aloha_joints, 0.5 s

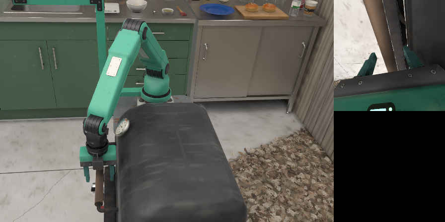R joints 28 40 90 50 -28, 460 -242 867, 0 0 -100, 0 100 0, 68. Camera 1257 -181 1688, -81 15 -57, 14 99 6
[0.484, 0.696, 1.568, 0.878, -0.483, 0.62]

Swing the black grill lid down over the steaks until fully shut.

[0.493, 0.617, 1.517, 1.008, -0.492, 0.62]
